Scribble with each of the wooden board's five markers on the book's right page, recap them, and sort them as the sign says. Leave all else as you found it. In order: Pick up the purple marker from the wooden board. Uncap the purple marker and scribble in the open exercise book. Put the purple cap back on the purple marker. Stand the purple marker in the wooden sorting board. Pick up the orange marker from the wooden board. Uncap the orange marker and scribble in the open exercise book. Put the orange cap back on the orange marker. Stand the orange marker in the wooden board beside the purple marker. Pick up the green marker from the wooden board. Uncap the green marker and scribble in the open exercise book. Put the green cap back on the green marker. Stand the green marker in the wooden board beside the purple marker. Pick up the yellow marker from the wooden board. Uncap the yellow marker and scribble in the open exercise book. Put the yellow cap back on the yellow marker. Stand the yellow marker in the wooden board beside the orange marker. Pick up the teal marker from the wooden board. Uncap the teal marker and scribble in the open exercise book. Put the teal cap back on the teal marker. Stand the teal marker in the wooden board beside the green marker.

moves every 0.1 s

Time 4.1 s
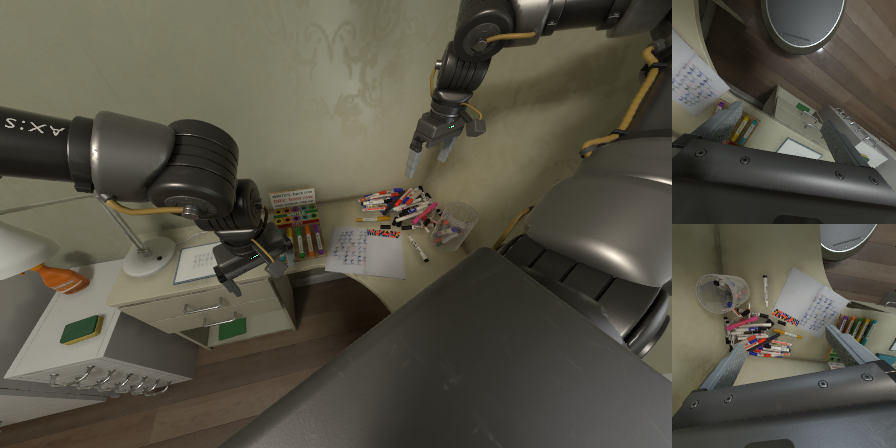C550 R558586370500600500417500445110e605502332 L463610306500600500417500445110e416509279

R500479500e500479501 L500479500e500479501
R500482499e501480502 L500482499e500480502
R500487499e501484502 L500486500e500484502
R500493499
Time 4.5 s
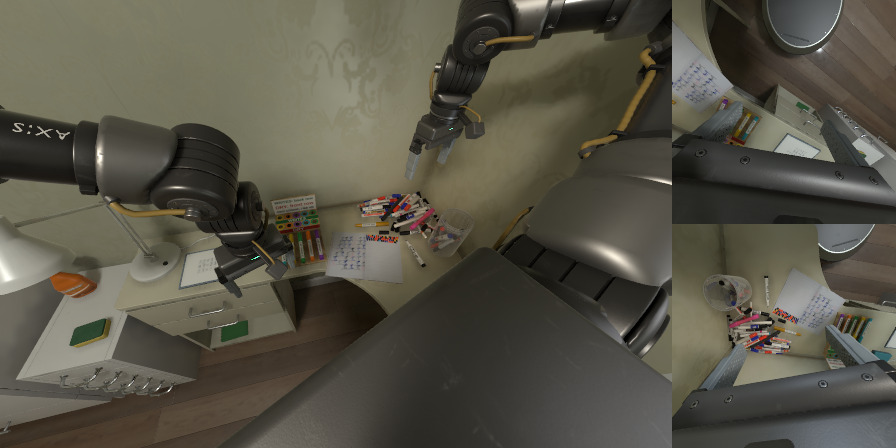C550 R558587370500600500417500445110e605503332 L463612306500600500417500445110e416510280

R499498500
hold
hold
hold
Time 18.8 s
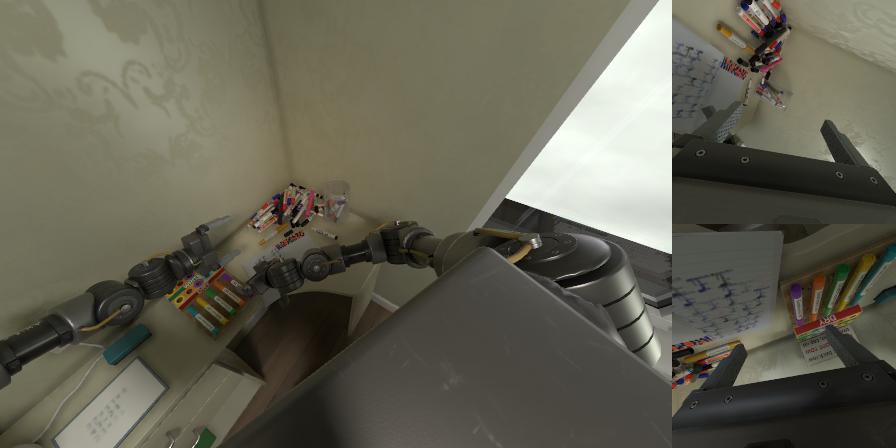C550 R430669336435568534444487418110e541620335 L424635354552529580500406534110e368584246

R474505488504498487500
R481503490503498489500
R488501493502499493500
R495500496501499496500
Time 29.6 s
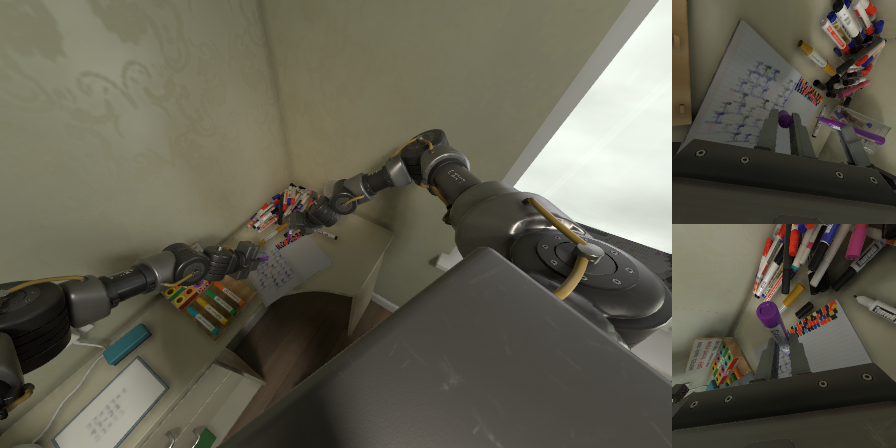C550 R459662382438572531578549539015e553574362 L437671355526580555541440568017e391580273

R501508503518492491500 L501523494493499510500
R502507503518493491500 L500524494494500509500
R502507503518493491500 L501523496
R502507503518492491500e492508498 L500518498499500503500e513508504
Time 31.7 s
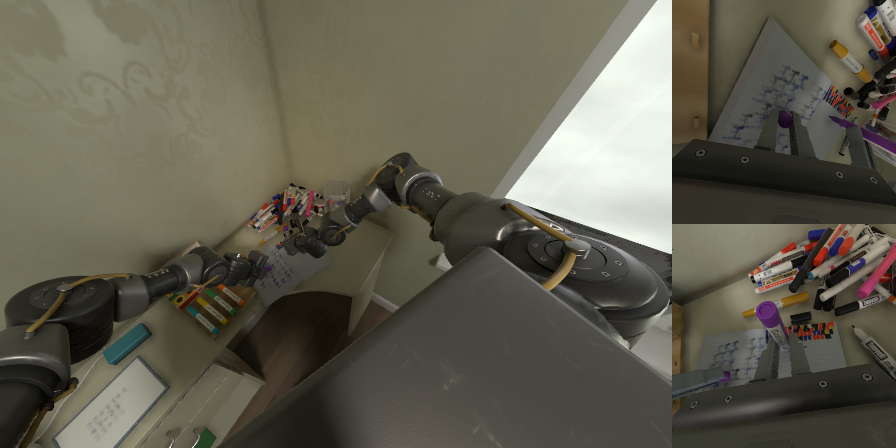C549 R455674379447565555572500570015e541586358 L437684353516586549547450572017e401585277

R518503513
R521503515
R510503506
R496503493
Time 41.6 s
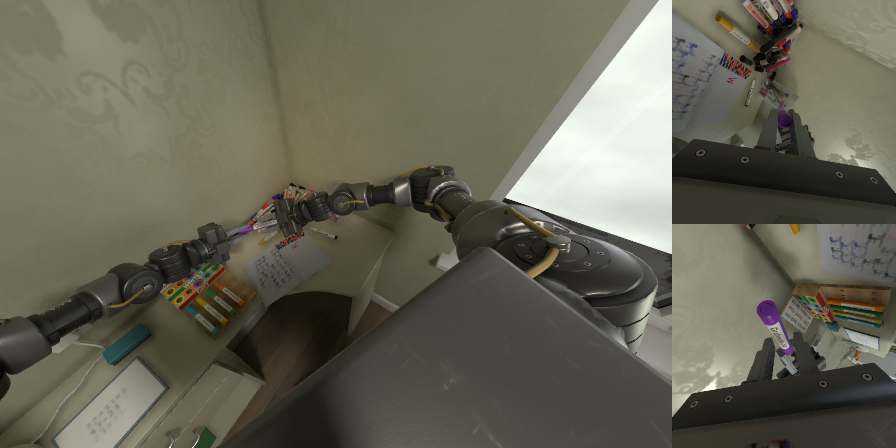C550 R439641367408540498529564429027e560591356 L429639362554535577499409542017e375585255

R506490492500501500500 L490506493495499510500
R505492488498503499500 L487503488493498515500
R500499485494507498500 L485502484492497517500
R494507483492510497500 L485502483491497518500
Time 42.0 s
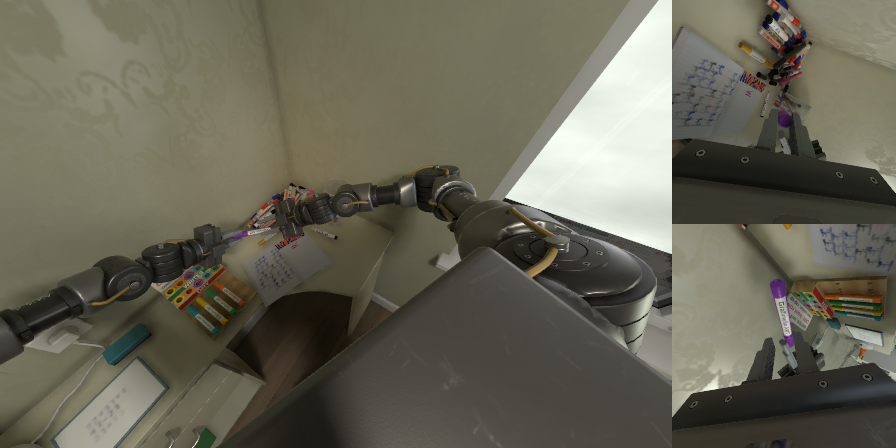C550 R440639363409541501526560424027e563591356 L424641358543551574515415550017e371578255

R490512483491512496500 L485502482490497519500
R490513484491512496500 L484502482490497519500e496465507
R490513484491512496500 L485501482491497519500
R490513484492512497500 L485500483491497518500
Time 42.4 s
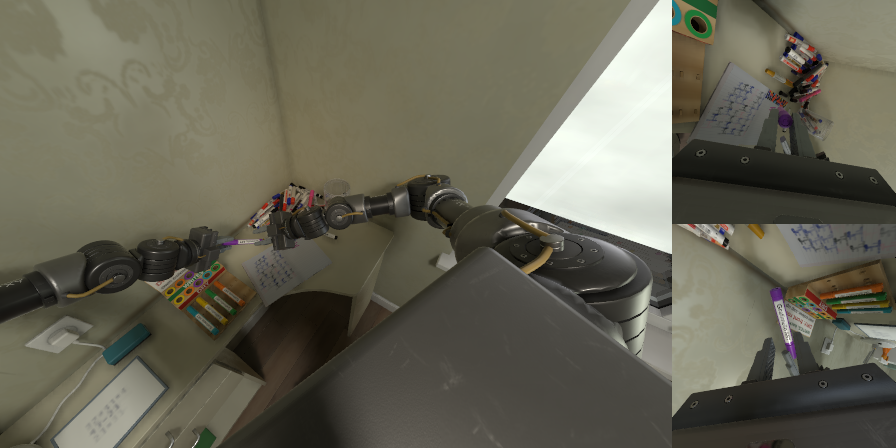C550 R436644356412547510516549414027e559596353 L418641351525569568533428561017e370565257

R490513484492512497500 L485500482491497518500
R490514483491512497500e484512493 L484500482491497519500
R490513484491511496500 L485500482491497519500
R491514484491511496500 L485500482491497518500
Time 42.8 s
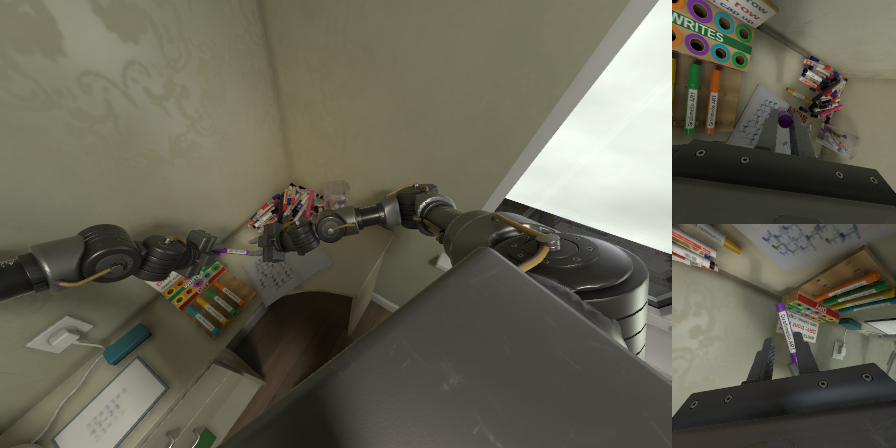C550 R432649350417552518504538408027e553601351 L412641344504580560546445570017e372555261

R491514484492512496500 L485500482490497518500
R490513483492512497500 L485500482490496518500
R490513483492512497500 L484498482491496519500
R491514484491512496500 L485499482491497519500
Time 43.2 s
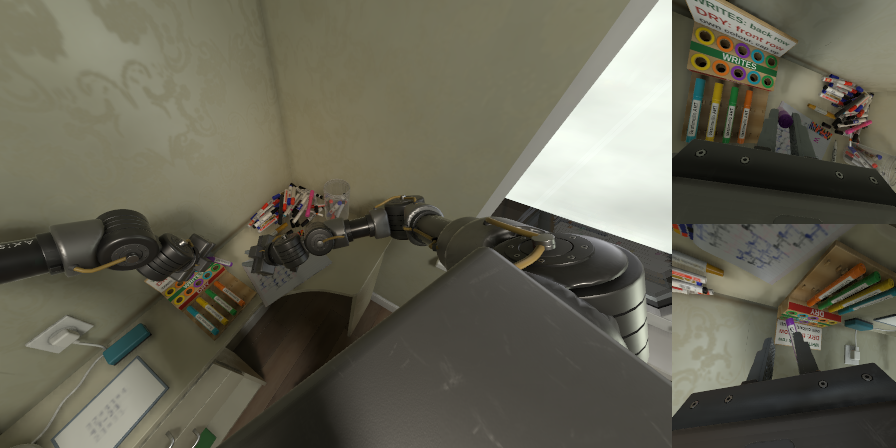C550 R428655344422558525490528404027e546607347 L405641337481584550554466577017e378549267

R491513484491512496500 L485498482491497519500e527487523
R490513483491511496500 L484499482490496519500e530489523
R491514483491511496500 L482499483491496519500e531492523
R491513484492512497500 L477502489492497517500
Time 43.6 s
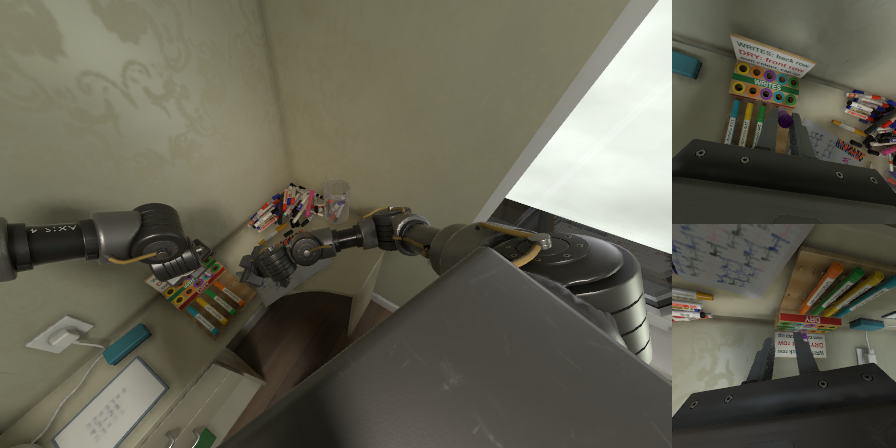C550 R424660338430565528477517404027e538612342 L399641330458582539556489582017e388544275

R491514483492512497500 L468507500494497515500
R491513483492511497500 L461513510496498511500
R491511486492510497500 L461516517498499506500e495521498
R493509489494508497500 L468514517500500503500e489522494
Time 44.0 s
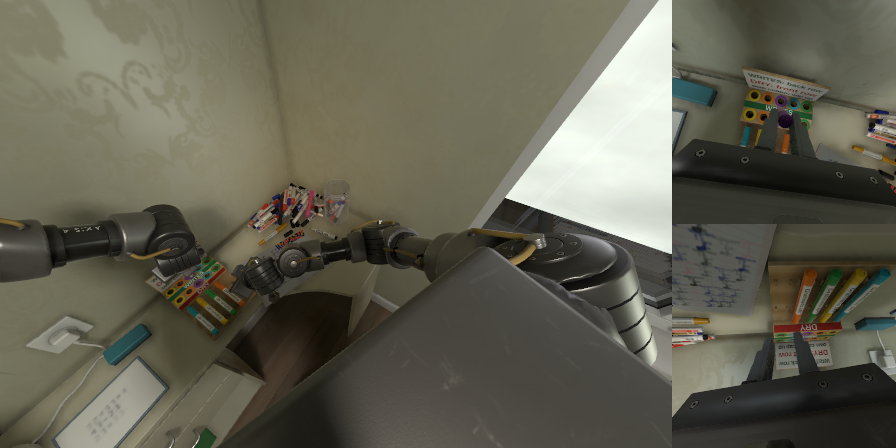C550 R421665332436571531463508407027e531618334 L385645334447578534555501584017e391549278

R496506492496505498500e489505493 L478510514
R499503496e494502497 L488506509
R500500499 L495502504501500500500
hold
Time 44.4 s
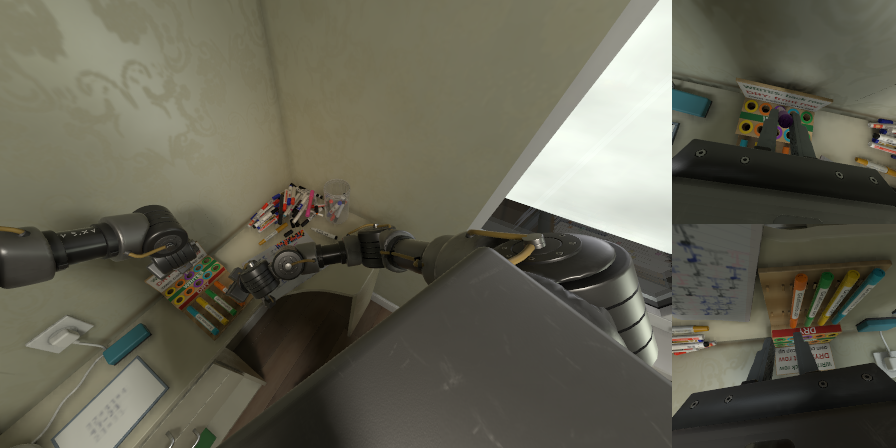C550 R420666330438572531460506408027e528619332 L380647338446577535555500584017e389553277

R500500500500500500500
hold
hold
hold
L501499500
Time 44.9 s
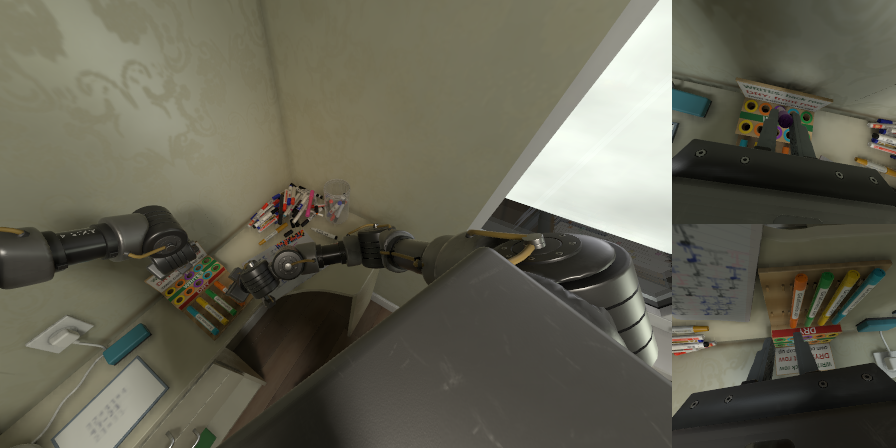C550 R420666330438572531460506408027e528619332 L380647337446577535555500584017e389553276

hold
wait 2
L500503500500500501500
L501506500e500511499
L501508499e499513498
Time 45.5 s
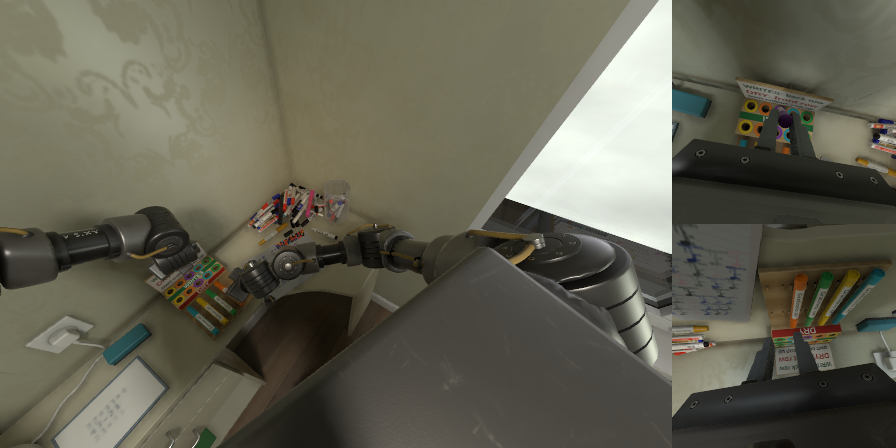C550 R420666330438572531460506408027e528619332 L380648338446576535555501584017e389554277

L501507499e497512497
L501505499e498508498
L503503498
L502502499499500499500
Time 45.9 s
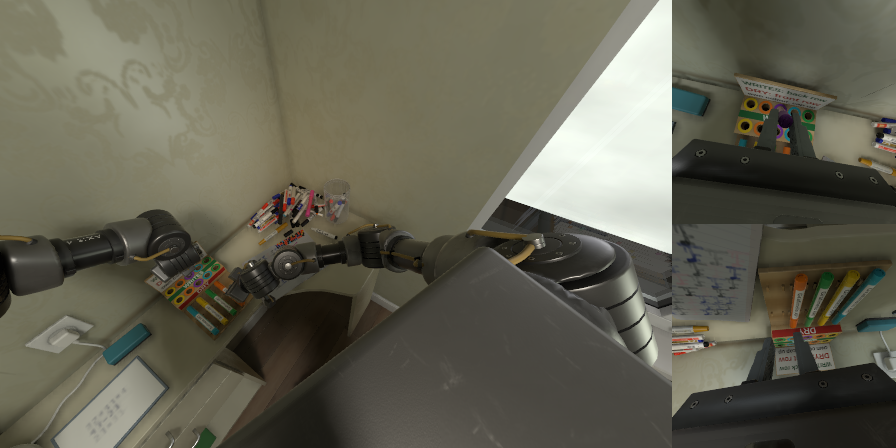C550 R420666330439572531460506408027e528619332 L381650337446576535555501584017e389558276

L500501501498500496500
L495502504495500492500
L490502506492500488500
L488502507491500486500
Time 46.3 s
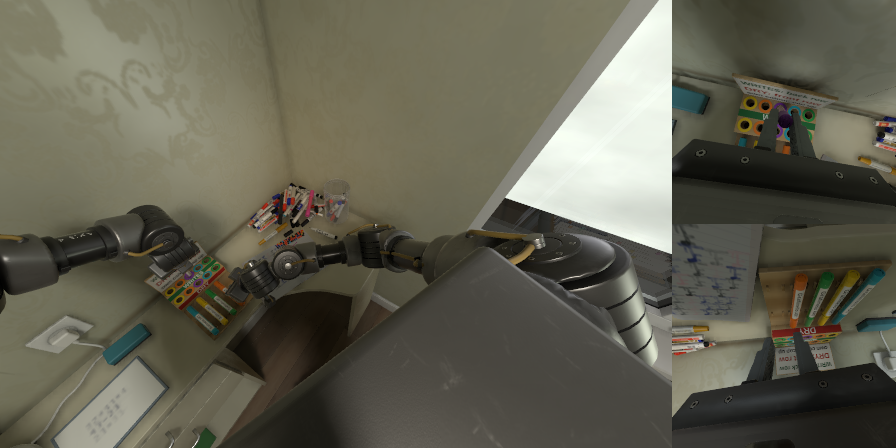C550 R420666330438572531460506408027e528619332 L379651339452582531555501584017e387557275

R500500499 L487502507491500486500
R499501497499502500500 L489503508492500487500
R497504493498505499500 L490505507493500489500
R494508488496509499500 L493508505495500492500
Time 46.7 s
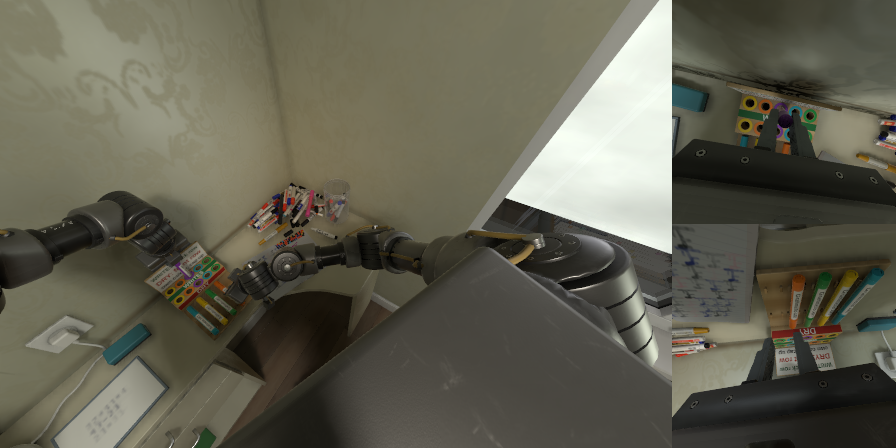C550 R420666330440573532458505409027e527620331 L374652342466592521555501584017e387558275

R492510484494511499500 L495510503497500495500
R494510486495511499500 L498511501
R495506490496508499500 L499510500500500499500
R498504495
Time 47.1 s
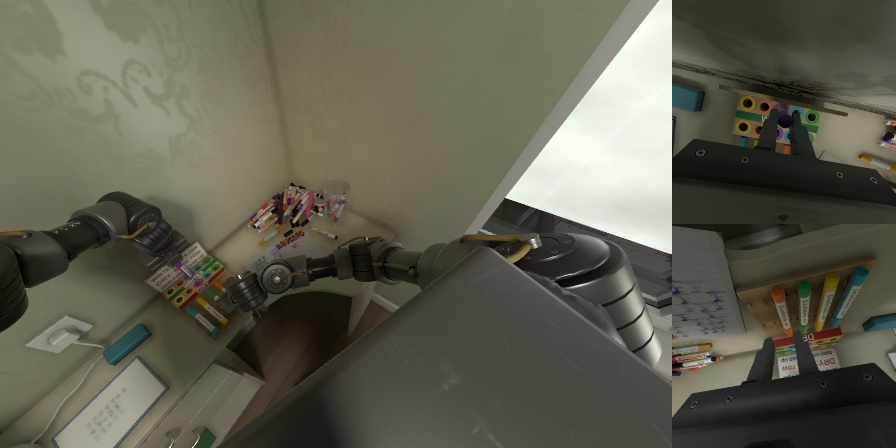C550 R417670324445576535446500416027e522623325 L373656343471594519555501584017e390562276

R499501498 L500502500
hold
hold
hold
R497504502 L500500500500500500510
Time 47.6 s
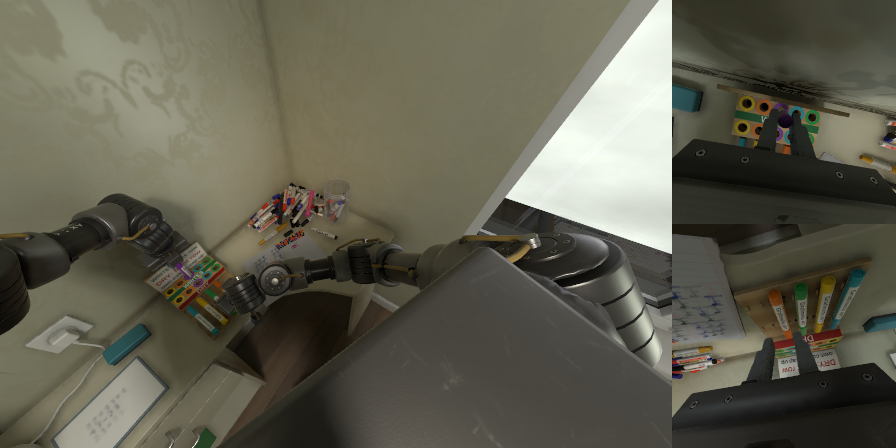C550 R417670324446576535446499416027e521623324 L373657342471594519555500584017e390562276

R492510505 L500500500500500500506
R485520509
R481527512
R482527511e479493495
